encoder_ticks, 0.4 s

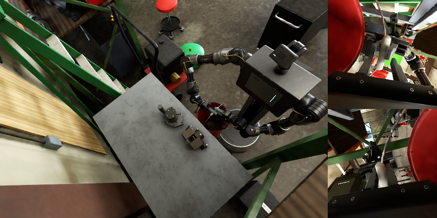R joints 53 56 -107 106 2 43 -51, 343 -143 1044, -13 99 -7, 2 -7 -100, 19. L joints -1 -3 -30 112 -59 -29 -72, 315 -159 1050, 14 -96 -26, 4 -25 97, 45. Torso joints 921. Camera 792 135 2392, -11 -40 -91, -77 61 -18
2655,2686,825,3255,2066,2537,1466,19,2034,2019,1706,3317,1375,1713,1225,45,921

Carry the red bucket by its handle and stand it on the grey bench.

2688,2722,842,3316,2046,2518,1501,0,2032,2079,1778,3429,1358,1750,1286,45,921
